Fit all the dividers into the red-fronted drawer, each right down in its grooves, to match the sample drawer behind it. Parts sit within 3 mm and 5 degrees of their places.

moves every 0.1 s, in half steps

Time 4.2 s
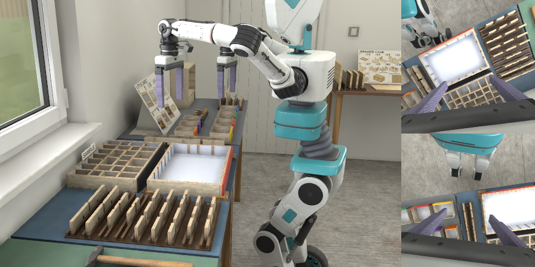C518 R530599693500600500457500410128e569542757 L474588611500600500457500410128e537528571

hold
B500500502
B500500507
B500500513
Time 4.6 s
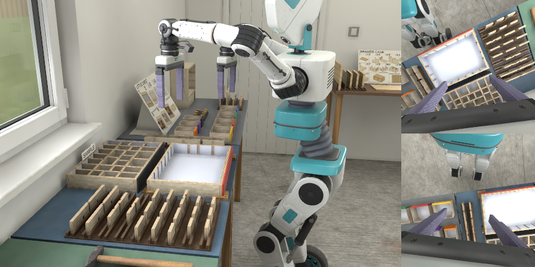C518 R530599692500600500459500409128e569542756 L474588609500600500458500409128e538528570

B500500520
B500500526
L500500497 B500500533
B500500539
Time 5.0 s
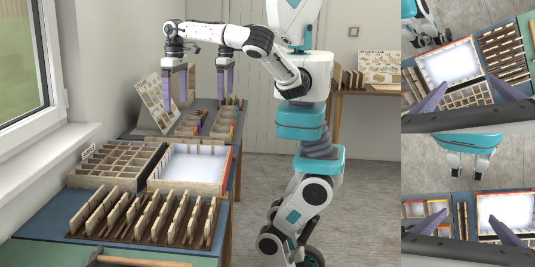C518 R528599684500600500467500406128e562542752 L480588596500600500467500406128e546528564

R500500497 B500500544
B500500549
B500500555
L502500499 B500500560
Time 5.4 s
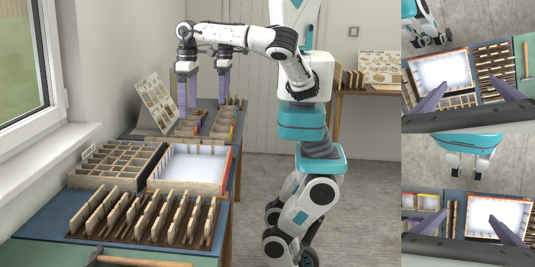C518 R526599669500600500482500402128e549542742 L493588575500600500482500402128e562528554

B500500564
B500500568
B500500572
B500500575
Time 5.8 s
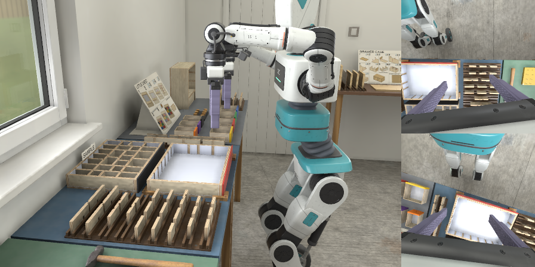C518 R528599649500600500504500400128e535542725 L516588550500600500504500400128e587528544

B500500577
B500500579
B500500581
B500500582
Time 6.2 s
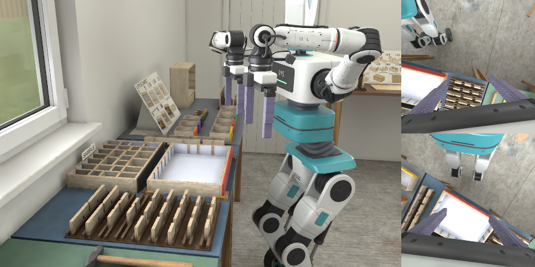C518 R535599627500600500528500404128e522542703 L548588528500600500528500404128e617528540

L502500499 B500500582
B500500582
B500500581
B500500580
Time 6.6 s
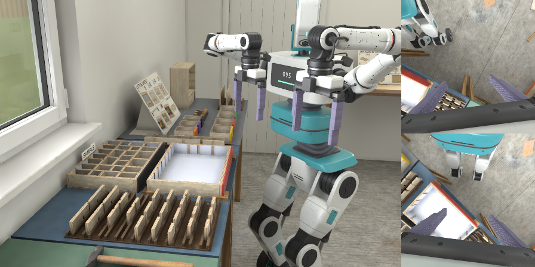C518 R546599609500600500549500413128e516542677 L580588515500600500549500413128e649528544

B500500579
B500500577
B500500574
B500500571
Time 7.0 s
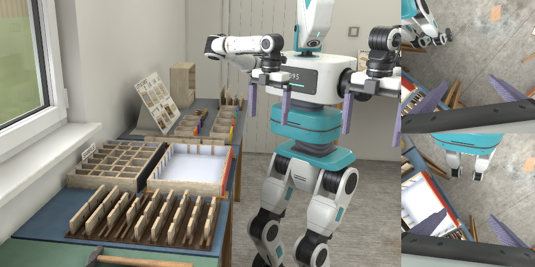C518 R563599591500600500570500429128e516542652 L622588510500600500570500429128e678528554

B500500568
L498500501 B500500564
B500500559
B500500554
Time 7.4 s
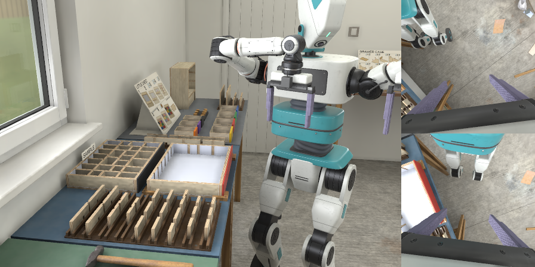C518 R579599582500600500583500444128e521542632 L651588514500600500583500444128e699528568

B500500549
B500500543
B500500537
L497498500 B500500531
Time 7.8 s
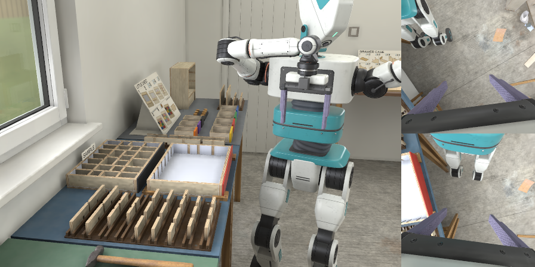C518 R590599577500600500589500455128e527542619 L671588519500600500589500455128e711528580

B500500526
B500500519
B500500512
R497500500 L499500498 B500500506
